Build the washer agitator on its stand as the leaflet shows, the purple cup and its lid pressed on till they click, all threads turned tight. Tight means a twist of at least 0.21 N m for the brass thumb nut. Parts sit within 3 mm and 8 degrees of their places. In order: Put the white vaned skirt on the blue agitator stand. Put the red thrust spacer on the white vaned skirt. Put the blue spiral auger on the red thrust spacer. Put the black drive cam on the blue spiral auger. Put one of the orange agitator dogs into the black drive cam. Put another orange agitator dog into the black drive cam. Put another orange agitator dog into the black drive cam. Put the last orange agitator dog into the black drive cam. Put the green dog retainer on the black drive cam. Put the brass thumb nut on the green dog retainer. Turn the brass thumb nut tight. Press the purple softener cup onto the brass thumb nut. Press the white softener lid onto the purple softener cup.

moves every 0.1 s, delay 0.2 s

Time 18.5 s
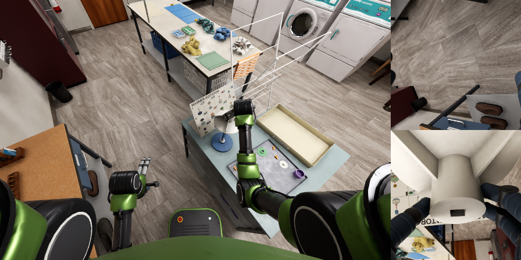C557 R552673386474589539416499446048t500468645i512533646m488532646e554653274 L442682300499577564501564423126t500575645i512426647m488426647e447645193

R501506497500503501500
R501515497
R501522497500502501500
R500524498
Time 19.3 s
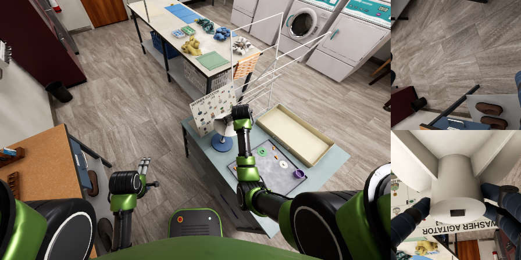C557 R552682386475588539414498449048t500468645i512533646m488532646e554654271 L442682300499577564501564423126t500575645i512426647m488426647e447645193

R500540499
R500546499
R500549499
R500551498
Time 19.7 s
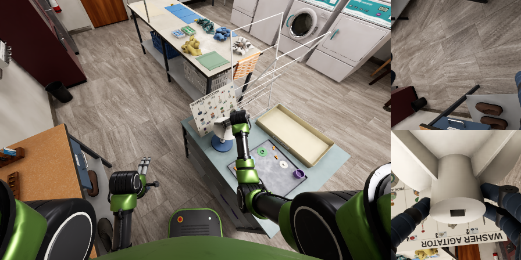C557 R552694386475588539414498449048t500468645i512533646m488532646e554654270 L442682300499577564501564423126t500575645i512426647m488426647e447645194

R500552498
R500553498
R500552498
R500549498t500524493m500477494
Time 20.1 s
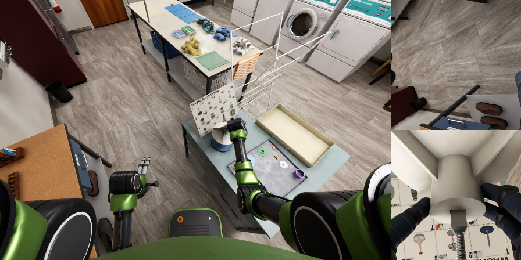C557 R552710386475588539414498449048t500468645i512533646m488532646e554655269 L442682300499577564501564423126t500575645i512426647m488426647e447645194

R500544498
R500536499
R499529498
R499521499
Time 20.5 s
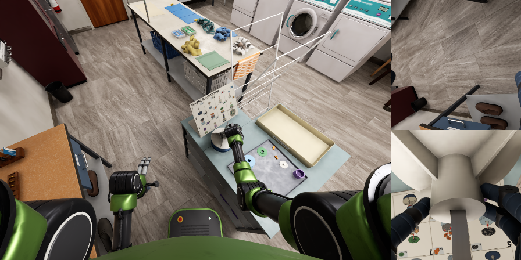C557 R553728386475588539414498449048t500468645i512533646m488532646e554654272 L442682300499577564501564423126t500575645i512426647m488426647e447645193

R499516499t500519495i500482496m500483496
Rt500506499i500494499m500494499
Rt500499500i500501500m500501500
R500501498t500498500i500502500m500502500
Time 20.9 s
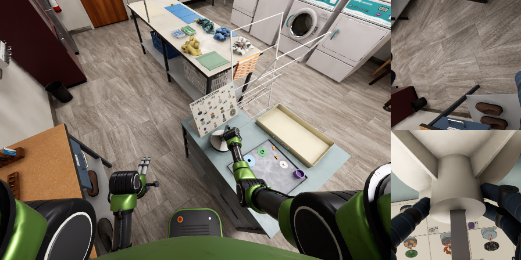C557 R552734386475588540414498449048t500468645i512533646m488532646e554653274 L442682300499577564501564423126t500575645i512426647m488426647e447645193

Rt500497500i500503500m500503500
Rt500497500i500504500m500504500
Rt500490500i500509500m500509500
Rt500492500i500507500
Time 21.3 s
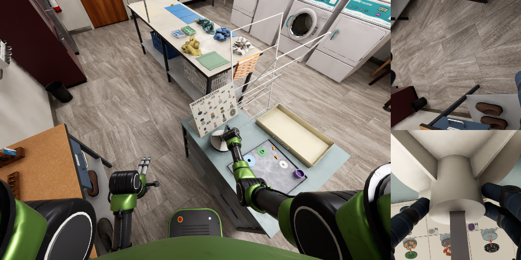C557 R552735386475588540414498449054t500464645i512535646m488535647e554653275 L442682300499577564501564423126t500575645i512426647m488426647e448645194

hold
hold
hold
hold
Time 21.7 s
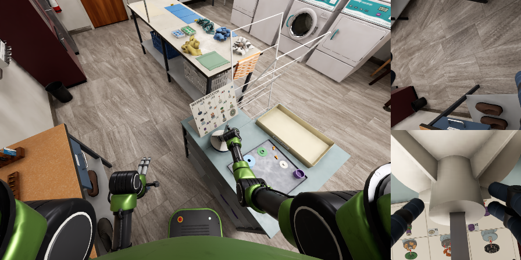C557 R552735386475588540414498449069t500456645i512542646m488543647e554653275 L442682300499577564501564423126t500575645i512426647m488426647e448645194

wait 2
Rt500495501i500505501m500505501
Rt500487503i500514502m500514502
Rt500475501i500525501m500523501
Rt500476500i500525500m500522500
Rm500515499
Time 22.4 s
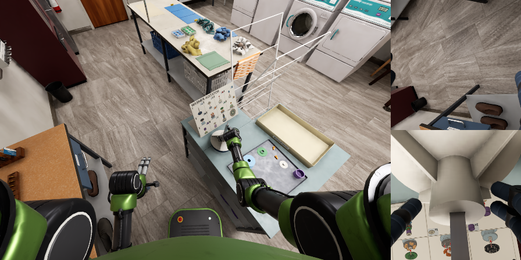C557 R552735386475588540414498449087t500448647i512551648m488552648e554653275 L442682300499577564501564423126t500575645i512426647m488426647e448645194

Rt500491498i500509498m500510498
Rt500496499i500503499
hold
R501499498
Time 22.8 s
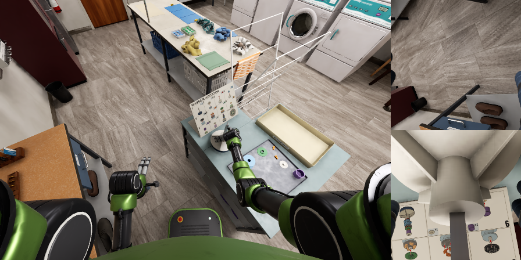C557 R552735386475588540414498449126t500426646i512573647m488571647e554653275 L442682300499577564501564423126t500575645i512426647m488426647e448645194

R505498491500501500500
R510496481500503499500t500504500i500496500m500496500
R517495467499508499500t500512500i500488500m500488500
R522494455498514498500t500512500m500488500
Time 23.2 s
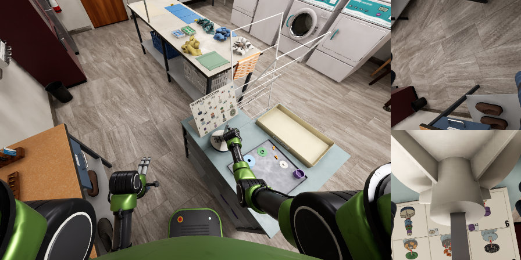C557 R553734385475588540414498449126t500425645i512574647m488573647e554653274 L442682300499577564501564423126t500575645i512426647m488426647e448645194

R527494440497522498500t500511500i500490500m500489500
R531495429496529497500t500511500i500490500m500489500
R532497422495535497500t500511500i500489500m500489500
R532499419495540496500t500511500i500490500m500489500
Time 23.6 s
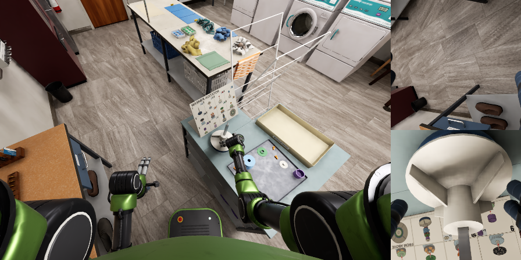C557 R560733371483590541407499464104t500439646i512560647m488559647e555656262 L442682300499577564501564423126t500575645i512426647m488426647e447645194

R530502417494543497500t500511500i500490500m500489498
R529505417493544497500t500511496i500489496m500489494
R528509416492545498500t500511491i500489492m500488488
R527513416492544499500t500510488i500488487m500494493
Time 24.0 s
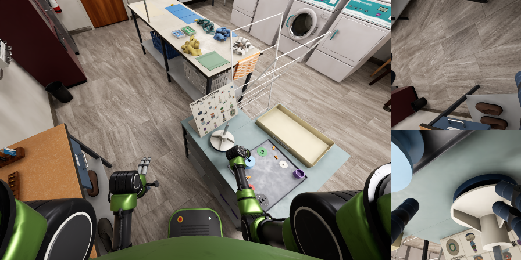C557 R571733346503592539400501505077t500452646i512548647m488545646e555658244 L442682300499577564501564423126t500575645i512426647m488426647e448645194

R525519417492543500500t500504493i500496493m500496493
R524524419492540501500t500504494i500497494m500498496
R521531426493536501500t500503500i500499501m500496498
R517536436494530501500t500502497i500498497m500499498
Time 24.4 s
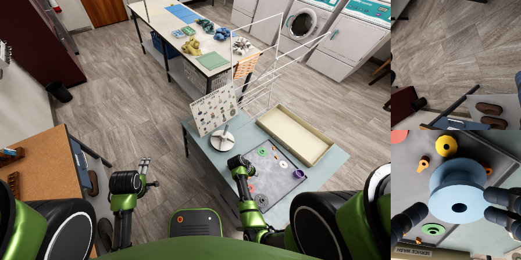C557 R579737320519595526413504550056t500463635i512535636m488535636e555657234 L442682300499577564501564423126t500575645i512426647m488426647e447645194

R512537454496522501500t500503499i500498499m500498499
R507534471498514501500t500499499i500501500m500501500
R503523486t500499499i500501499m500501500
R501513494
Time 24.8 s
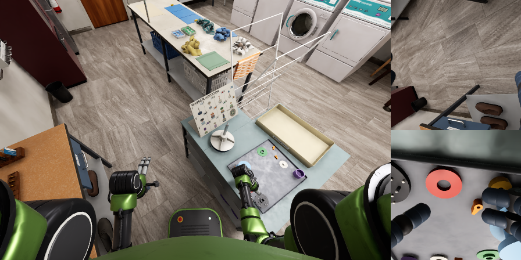C557 R585748301524596514433506574050t500466633i512533634m488533633e554657230 L442682301499577564501564423126t500575645i512426647m488426647e447645194

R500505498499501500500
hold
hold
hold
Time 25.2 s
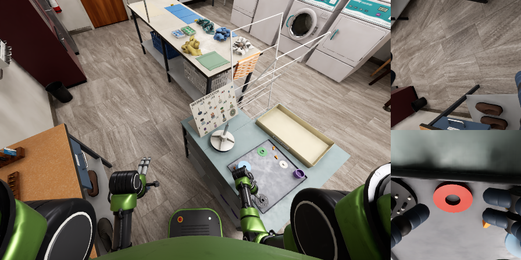C557 R585753298524596512436507577052t500465632i512534633m488534634e554657231 L442682300499577564501564423126t500575645i512426647m488426647e447645194

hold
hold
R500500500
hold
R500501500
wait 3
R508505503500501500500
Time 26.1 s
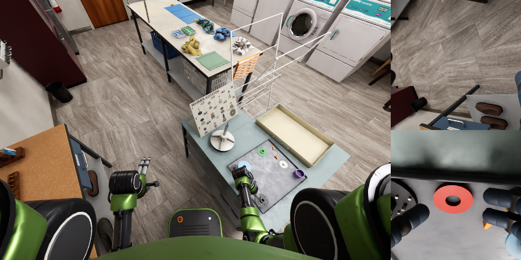C557 R585753298524596511436507577052t500465632i512534633m488534634e554657232 L442682300499577564501564423126t500575645i512426647m488426647e447645194

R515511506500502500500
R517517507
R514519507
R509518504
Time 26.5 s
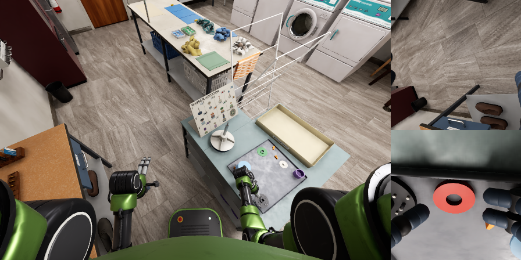C557 R589756300524596511437507578052t500465632i512534633m488534634e554657235 L442682301499577564501564423126t500575645i512426647m488426647e448645194

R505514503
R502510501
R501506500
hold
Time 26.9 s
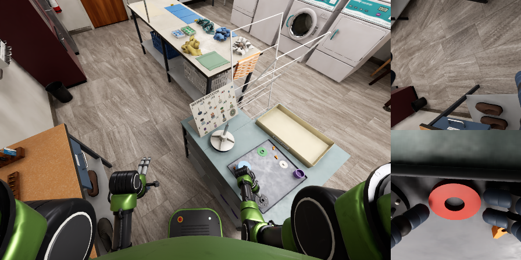C557 R591761301524596511438507578052t500465632i512534633m488534634e554658239 L442682300499577564501564423126t500575645i512426647m488426647e447645194

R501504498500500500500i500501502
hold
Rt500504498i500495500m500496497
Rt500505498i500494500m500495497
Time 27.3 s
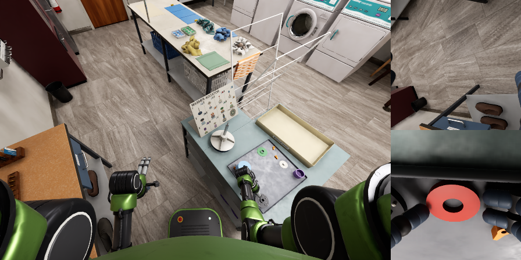C557 R591761302524596512438506578052t500465632i512533631m488534634e554658240 L442682301499577564502564423126t500575645i512426647m488426647e448645194

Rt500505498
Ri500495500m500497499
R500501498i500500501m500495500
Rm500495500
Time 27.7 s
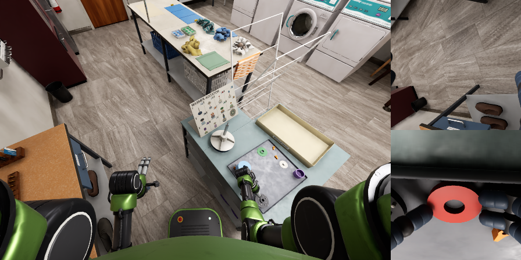C557 R591762301524596512437506578043t500469630i512529630m488530631e554658240 L442682300499577564501564423126t500575645i512426647m488426647e448645194

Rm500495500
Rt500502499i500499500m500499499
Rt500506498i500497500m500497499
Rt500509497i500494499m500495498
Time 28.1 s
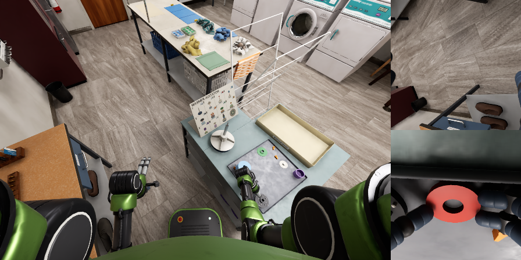C557 R591762301524596511438506578041t500470630i512529630m488526631e554658240 L442682300499577564501564423126t500575645i512426647m488426647e448645194

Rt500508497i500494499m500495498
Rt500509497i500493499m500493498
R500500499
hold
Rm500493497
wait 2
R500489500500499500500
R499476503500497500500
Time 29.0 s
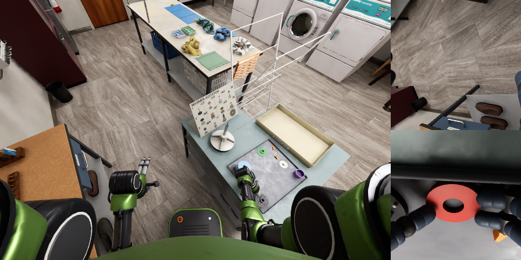C557 R591762301524596511437507578037t500472629i512527630m488525631e554658240 L442682300499577564501564423126t500575645i512426647m488426647e448645194

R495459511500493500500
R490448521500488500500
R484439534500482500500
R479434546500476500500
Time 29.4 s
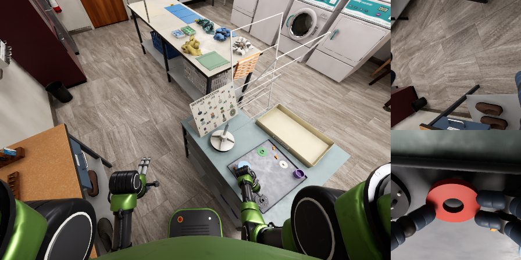C557 R591756302524596512435507576037t500472629i512527630m488525631e553658237 L442682300499577564501564423126t500575645i512426647m488426647e447645194

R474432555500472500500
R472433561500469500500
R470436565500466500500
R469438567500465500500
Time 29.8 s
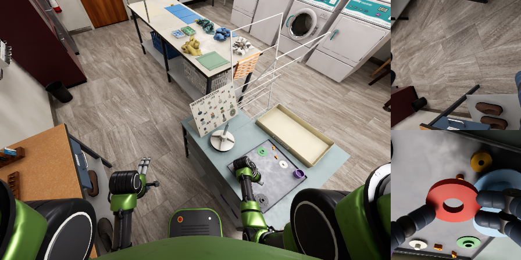C557 R585736315520596517420507560037t500472629i512527630m488525631e554657234 L442682301499577564501564423126t500575645i512426647m488426647e447645194

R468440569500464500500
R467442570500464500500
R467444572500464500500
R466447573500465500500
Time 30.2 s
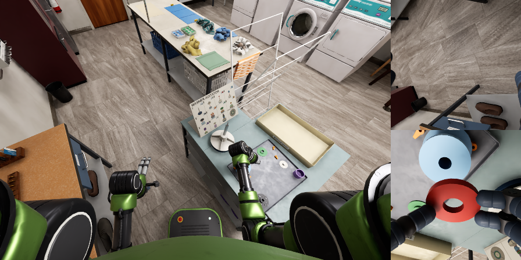C557 R575717336513597523404507526037t500472629i512527630m488525631e555658242 L442682300499577564501564423126t500575645i512426647m488426647e447645194

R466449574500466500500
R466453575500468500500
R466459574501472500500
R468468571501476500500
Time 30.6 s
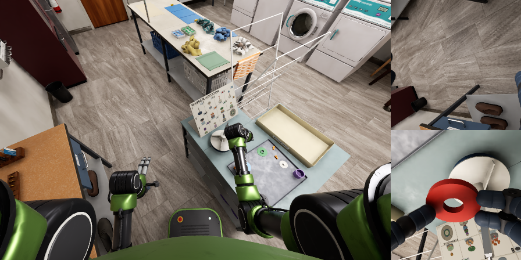C557 R564700359503597525401507488037t500472629i512527630m488525631e554657257 L442682300499577564501564423126t500575645i512426647m488426647e448645194

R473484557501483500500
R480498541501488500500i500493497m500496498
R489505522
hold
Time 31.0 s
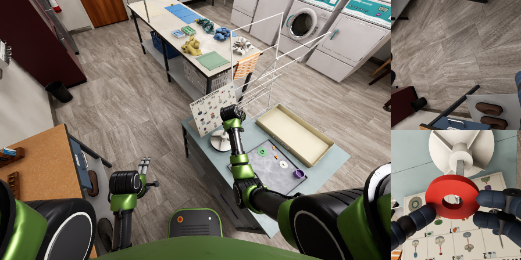C557 R554689381497597525408507461036t500472629i512527630m488523630e551652276 L442682300499577564501564423126t500575645i512426647m488426647e448645194

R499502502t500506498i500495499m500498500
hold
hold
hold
